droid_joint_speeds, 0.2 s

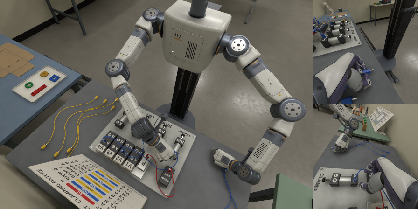R joints 71 4 -82 63 97 -54 -14, 543 157 121, -32 12 -94, 37 93 0, 21, tips 15 22 124, 15 72 125, 7 44 74, -10 40 66, -21 40 59. L joints 53 63 -88 70 126 -83 -88, 359 401 -8, -50 0 -86, 0 100 0, 2, tips 18 -33 106, 19 -57 107, 6 -43 71, -10 -40 63, -21 -39 57. Torso joints 764. Base. Camera 814 210 897, -51 -26 -82, -50 87 3

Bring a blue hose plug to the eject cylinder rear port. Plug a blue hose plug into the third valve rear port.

[0.05, 0.01, 0.03, 0.03, 0.01, -0.06, 0.04, 0.79, 0.000, 0.000, 0.000, 0.000, 0.000, 0.000, 0.000, 0.000, 0.000, 0.000, 0.000, 0.000, 0.000, 0.000, 0.000, 0.09, 0.17, 0.08, 0.20, -0.01, -0.03, 0.07, 1.00, -0.006, 0.041, 0.029, -0.009, -0.033, 0.031, 0.001, 0.000, -0.006, 0.000, 0.000, -0.009, 0.004, -0.003, -0.008, 0.000, 0.000, 0.000, 0.00]
